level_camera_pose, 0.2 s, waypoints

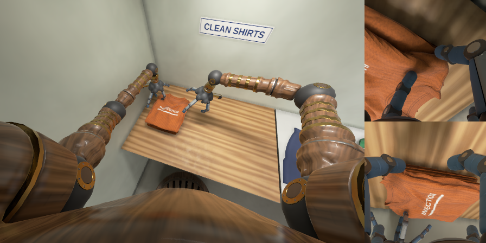R 117 746 575, -24 97 8, -78 -15 -61, 174, tips 0 -55 177, 60 0 179, 0 139 161, -137 0 162. L -209 841 736, 1 100 -1, -84 1 54, 50, tips 0 35 179, 146 0 157, 0 -35 179, -146 0 157. Base. Head 5 60. Camera 1734, 0 87 50, 100 0 0
R529686394476597508422485439174t500500500i500500500m500500500r500500500 L448710434501600499416501554050t500500500i500500500m500500500r500500500 B500500500 E500500

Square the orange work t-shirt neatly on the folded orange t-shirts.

Rt500499500i500501500r499500499 L448711434502600499416502554050m500501499r499500500
